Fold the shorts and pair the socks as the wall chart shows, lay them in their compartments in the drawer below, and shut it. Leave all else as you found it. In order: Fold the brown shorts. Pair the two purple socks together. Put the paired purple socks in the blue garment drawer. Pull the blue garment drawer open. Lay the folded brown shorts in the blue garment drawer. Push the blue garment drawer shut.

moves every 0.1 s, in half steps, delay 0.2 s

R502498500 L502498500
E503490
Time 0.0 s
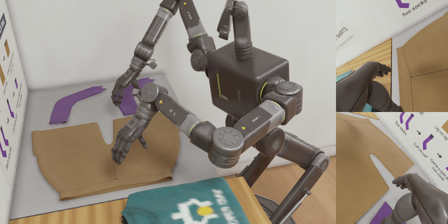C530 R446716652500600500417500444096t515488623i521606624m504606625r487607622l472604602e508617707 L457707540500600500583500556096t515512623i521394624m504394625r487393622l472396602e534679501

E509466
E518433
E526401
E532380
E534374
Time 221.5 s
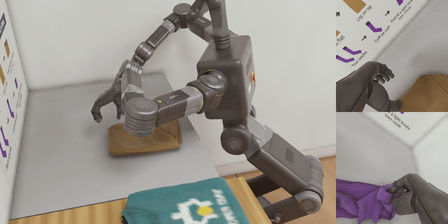C530 R438725691501600501401500514000t511552618i524555624m503562626r488554622l472556609e511654747 L432704597500600500600500497056t515489624i521417625m504417625r487417622l472415609e471659518

R503502501498498501500
hold
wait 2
R503500501t509527482
Rt507518490i496486494m502487495r500501500l500501500
R503500501t505498501i497496499m501493498r500504500l500504500
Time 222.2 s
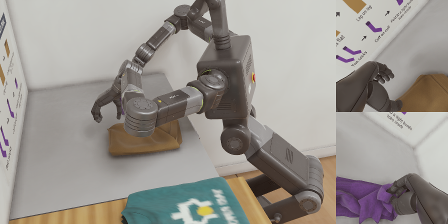C530 R438727691500600499401500512000t511553618i524555624m503562626r488554622l472556609e512656748 L432704597500600500600500497056t515489624i521417625m504417625r487417622l472415609e471659518

R500500500t504483505i498503501m501497499r500506500l500506500
Rt505478506i498507501m500500499r500508500l500507500
R502500499502500499500t506480506i498505501m501498499r500503500l500503500
Rt503485502i499508500m500504500r500506500l500506500
R503496501t500497500i500502500m500502500r500502500l500502500
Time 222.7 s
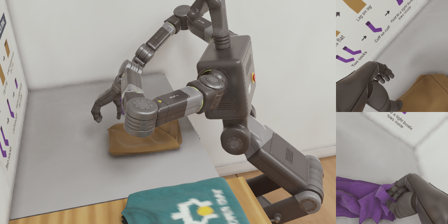C530 R438727691500600500401500512014t515533624i521561625m504561625r488562622l472563609e511656747 L432704597500600500600500497056t515489624i521417625m504417625r487417622l472415609e471659518

R503492501500504500500t499498499i500504500m500505500r500505500l500505500
R503486501500508500500m500503500r500502500l500502500
R503474498500512500500t499498500i500503500m500504500r500504500l501504500e496484493
R503464498500514500500i500502500e497476490
R504464500500514500500t500498500i500503500m500502500r500503500l500503500e500474493
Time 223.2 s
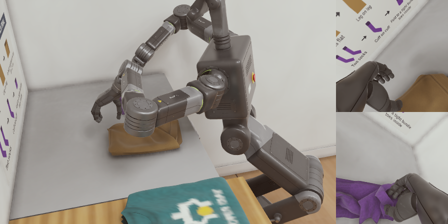C530 R438725691501600500402501518024t515527624i521566625m504566625r488566622l472568609e511654746 L432704597500600500600500497056t515489624i521417625m504417625r487417622l472415609e471660518

R504464500501514502500t500498500m500502500r500502500l500502500
R508476498500520500500t500497500i500503500m500503500r500503500l500503500
R509482495500528500500
R510488494500532500500t500497500i500503500m500503500r500503500l500503500
R515488493500532500500
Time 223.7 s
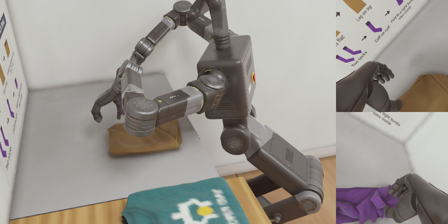C530 R439718690500600500406500535031t515524624i521570625m504570625r488571622l473573609e509649744 L432704597500600500600500497056t515489624i521417625m504417625r487417622l472415609e471659518

R518490491500532500500t500496500i500503500m500503500r500503500l500503500
R520490490500532500500t500497500
R520494490500532500500t500496500i500504500m500503500r500503500l500504500e477486474
R518496491500532500500t500498500i500502500l500502500
R516498492502532499500t500497500i500503500m500503500r500503500l500503500
